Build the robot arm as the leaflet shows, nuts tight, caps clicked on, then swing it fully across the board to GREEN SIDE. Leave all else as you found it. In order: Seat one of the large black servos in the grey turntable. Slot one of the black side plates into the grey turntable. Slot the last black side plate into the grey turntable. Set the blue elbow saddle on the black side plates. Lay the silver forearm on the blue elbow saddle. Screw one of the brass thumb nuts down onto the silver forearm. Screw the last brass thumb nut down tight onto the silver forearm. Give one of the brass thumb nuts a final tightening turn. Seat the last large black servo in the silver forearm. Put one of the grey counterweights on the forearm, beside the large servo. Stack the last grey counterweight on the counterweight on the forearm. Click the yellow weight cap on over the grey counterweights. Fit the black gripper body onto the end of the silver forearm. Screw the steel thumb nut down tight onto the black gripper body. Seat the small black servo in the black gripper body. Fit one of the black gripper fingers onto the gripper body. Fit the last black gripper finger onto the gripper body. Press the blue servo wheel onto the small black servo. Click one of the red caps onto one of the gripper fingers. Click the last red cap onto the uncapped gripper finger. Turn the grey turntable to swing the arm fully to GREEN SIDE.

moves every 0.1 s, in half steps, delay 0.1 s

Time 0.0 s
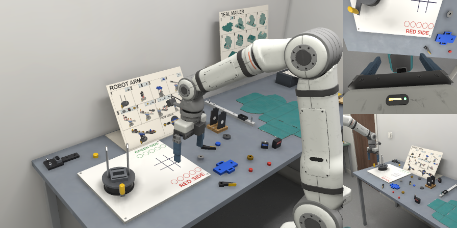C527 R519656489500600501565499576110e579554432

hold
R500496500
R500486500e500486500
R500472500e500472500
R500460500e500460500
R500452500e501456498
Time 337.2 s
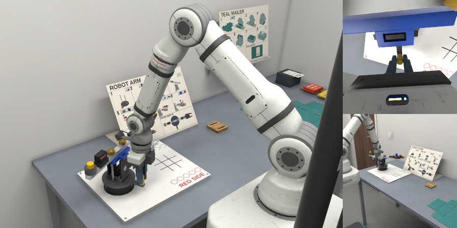C527 R479690495500600501541499591018e516549471

hold
hold
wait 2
R501498503500502500540
R501498503498502499540
R502498501500502500540
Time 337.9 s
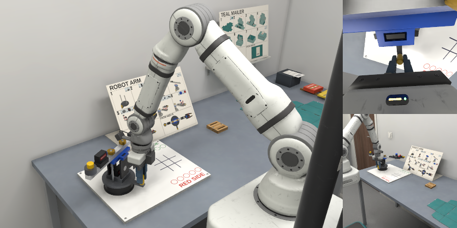C527 R479690495499600501541500591018e516549471

R501500498500502500540
R501500498500502500540
R500500500500500500540
R500498500500500500540
R500492500500500500540
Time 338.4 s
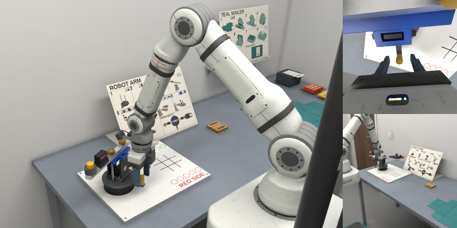C527 R480690495499600500542500591062e517549471

R500478500500500500539
R502458501
R504428498
R511406493
R528394484
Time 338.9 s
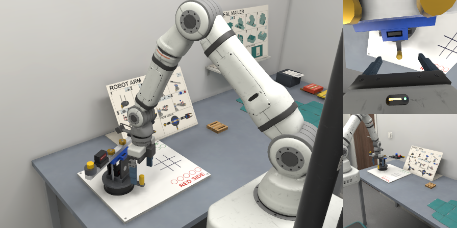C527 R480681495499600500542500591107e521543468

R544392477
R553392474
R555394470
R553400471
R549414473
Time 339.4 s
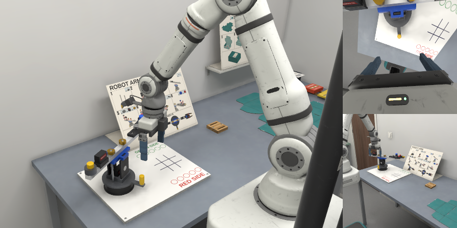C527 R491652489499600501542500591110e543524455

R538454479
R524496487
R510512495
hold
hold
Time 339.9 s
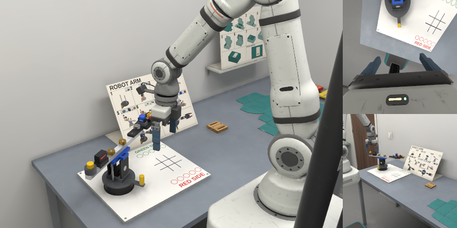C527 R499642485499600501542500591110e555519447

hold
hold
hold
hold
hold
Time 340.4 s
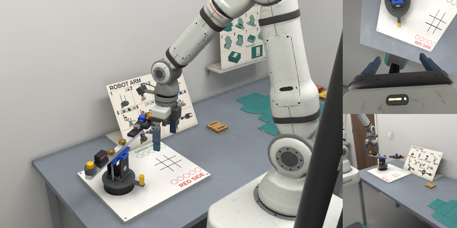C527 R500642485499600500542500591110e555519447

hold
hold
hold
hold
hold
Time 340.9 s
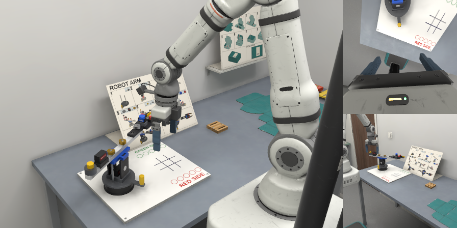C527 R500642485499600500542500591110e555519447

done
